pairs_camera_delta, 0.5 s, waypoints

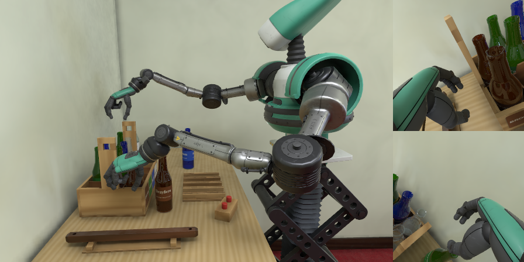R -339 -64 1115, -14 98 15, -93 -7 -37, 42, tips 15 18 124, 24 75 125, 6 75 125, -10 40 66, -22 39 60. L -217 164 775, -20 90 39, 98 18 9, 42, tips 15 -18 124, 24 -75 125, 6 -75 126, -10 -40 66, -21 -39 60. Base. Camera 1238, -1 -98 -21

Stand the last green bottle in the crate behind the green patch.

R: position x=-12 y=+45 z=+64 rotation rx=+0.2 ry=+6.3 rz=+2.3 grip=+1 thumb thumb_x=+0 thumb_y=+0 thumb_z=+0 index index_x=+0 index_y=+0 index_z=+0 middle middle_x=+0 middle_y=+0 middle_z=+0 ring ring_x=+0 ring_y=+0 ring_z=-1 little little_x=+1 little_y=+0 little_z=-1 | L: position x=+0 y=+0 z=+0 grip=+1 thumb thumb_x=+0 thumb_y=+0 thumb_z=+0 middle middle_x=+0 middle_y=+0 middle_z=+0 ring ring_x=+0 ring_y=+0 ring_z=+0 little little_x=+0 little_y=+0 little_z=-1 | base forward=+0 left=+0 turn_left=+0.0
